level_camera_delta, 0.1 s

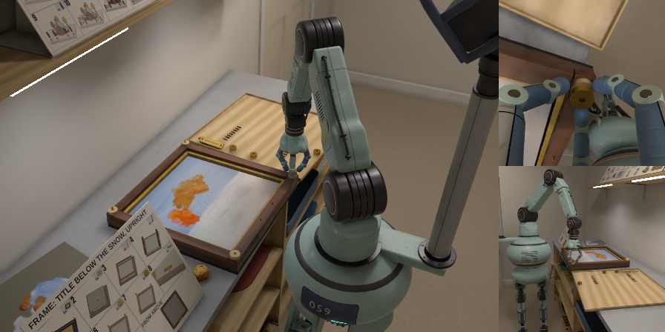R 155 1036 1413, 2 100 0, 80 -2 -60, 33, tips 0 -24 146, 21 11 145, -23 13 146. Base. Camera 1110, 1 59 81, 100 -1 0

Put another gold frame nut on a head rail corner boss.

R500500500500500500504t500498501i503503501m500501500 B500500500
